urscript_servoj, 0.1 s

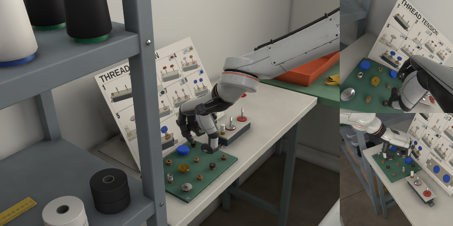R joints -25 -7 127 -49 40 52, 533 154 57, 0 -1 -100, 99 -17 0, 23, tips 24 36 155, 24 97 157, 9 62 106, -14 57 94, -30 56 84. Torso joints 304. Base. Camera -41 831 656, 62 -62 -48, -72 -69 -5
servoj([-0.4362, -0.1186, 2.2153, -0.8474, 0.6923, 0.9025])
rq_move(213)
set_thumb([0.024, 0.036, 0.155])
set_index([0.024, 0.097, 0.157])
set_middle([0.009, 0.062, 0.106])
set_ring([-0.014, 0.057, 0.094])
set_little([-0.030, 0.056, 0.084])
set_torso([0.304])
set_base([0.000, 0.000, 0.0000])

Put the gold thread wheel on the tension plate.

servoj([-0.5382, -0.0583, 2.1729, -0.9381, 0.7637, 1.0676])
set_thumb([0.023, 0.036, 0.155])
set_little([-0.031, 0.056, 0.084])
set_base([0.000, 0.000, 0.0001])
